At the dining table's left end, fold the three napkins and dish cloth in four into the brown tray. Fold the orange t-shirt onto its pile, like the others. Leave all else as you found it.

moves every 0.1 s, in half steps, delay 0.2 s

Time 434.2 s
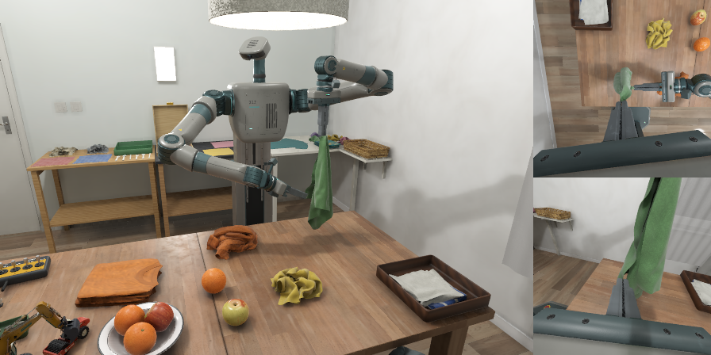C519 R540633574579549536541500409001e406574562 L558570580500600500413500451001e628518626

R447476504486506531500 L519526530500466502500
R447474506486506533500 L520530533500466502500
R447472510486504535500 L522532535500464500500
R444468512486504535500 L524538537500464500500
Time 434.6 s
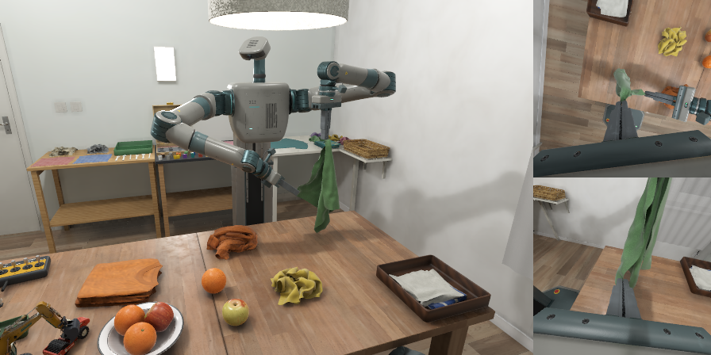C519 R531629574571565529538500408001e406549558 L562575585499600500426499433001e633521631

R444464514488504535500e532370506 L524540539500464500500
R444460516488506537500e523390511 L522542539502464500500
R446460518488506537500e519410514 L520542538500464500500
R450458518486506537500e517428514 L518540536500464500500
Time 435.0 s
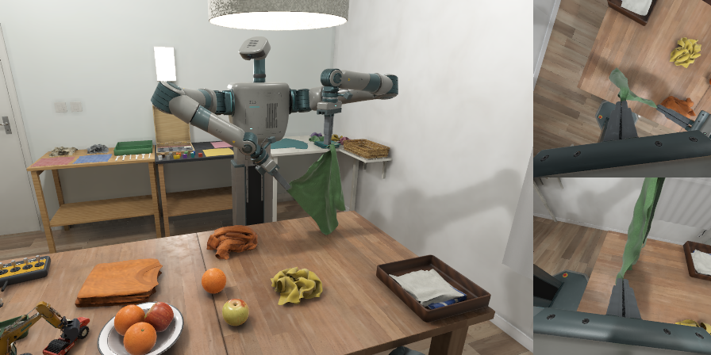C519 R521623576556580522536501407001e411524559 L566582591499600500442499418001e638524637

R456456519486506535500e521442512 L514538536500466500500
R462454520486504535500 L512534534500470500500
R466454520488504533500 L509532531502474500500
R467454520488504533500 L509528529500476500500
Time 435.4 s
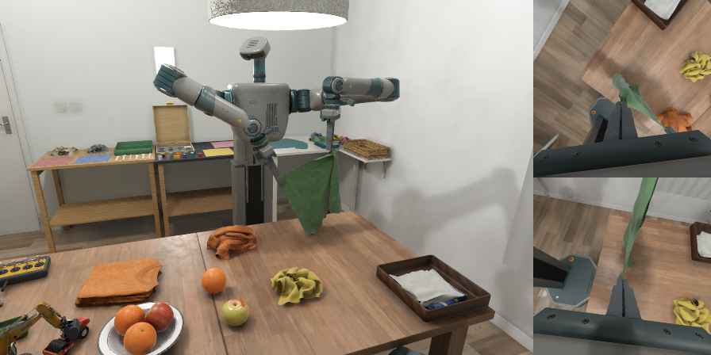C519 R513615579538591513532500405001e414511562 L569589597499600499460499408001e642527642

R469452521490504533500 L507526529500476500500
R471450521490502533500 L505526529500478500500
R473448521490502533500 L503524528500478500500e508508515
R474448519490502533500 L501522524500478500500
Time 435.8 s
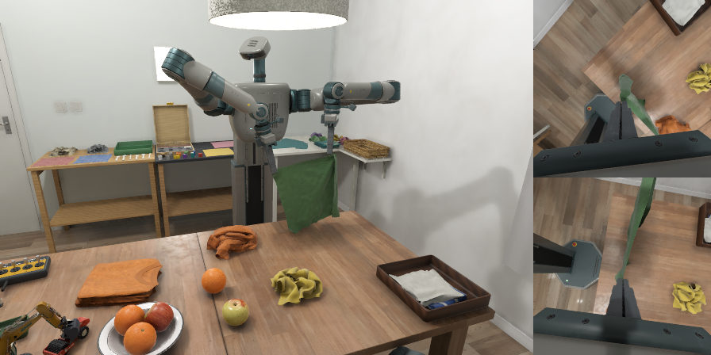C519 R508607582520598506530500405001e423498565 L571595602499600500474499403001e644530645

R478450520490502531500e564434535 L500518522500478500500
R484464514493502523500e547454525 L498512516500484500500
hold
hold
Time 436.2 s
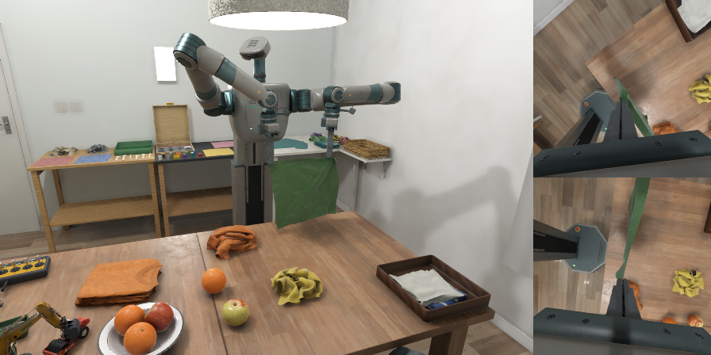C519 R505599586502600501529500404001e433486571 L571598605499600499486499401001e645531647

hold
hold
hold
hold
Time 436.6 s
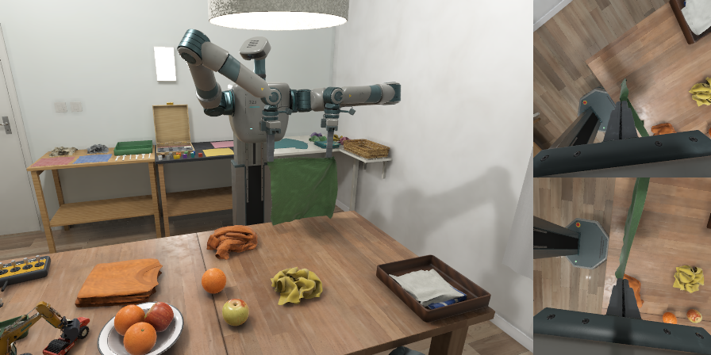C519 R505598586500600500529500404001e434485572 L571599605499600499488499401001e645531648

L502498504
hold
R494500499
hold
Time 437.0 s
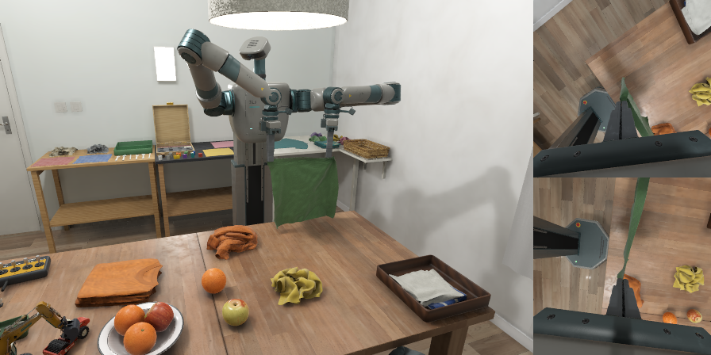C519 R505598586500600500529500404001e434485572 L571599606498600499488499401001e646531648

hold
hold
hold
hold
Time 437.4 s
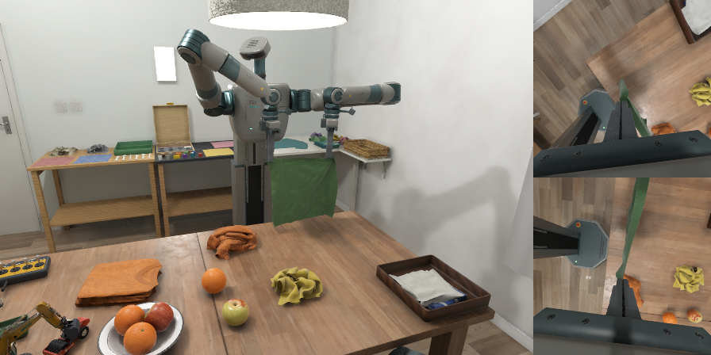C519 R505598586500600500529500404001e434485572 L571599606498600499488499401001e646531648

hold
hold
hold
hold
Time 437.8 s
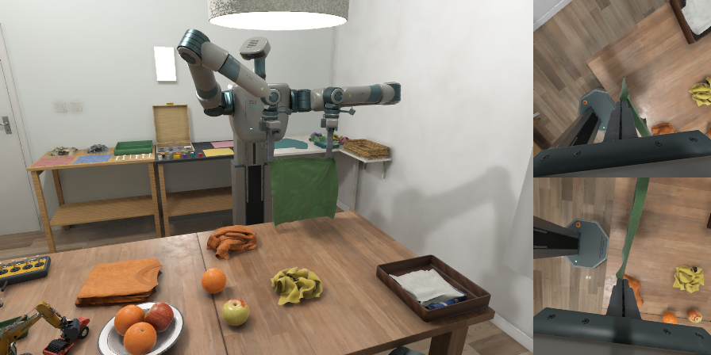C519 R505598586500600500529500404001e434485572 L571599606498600499488499401001e646531648

hold
hold
hold
hold
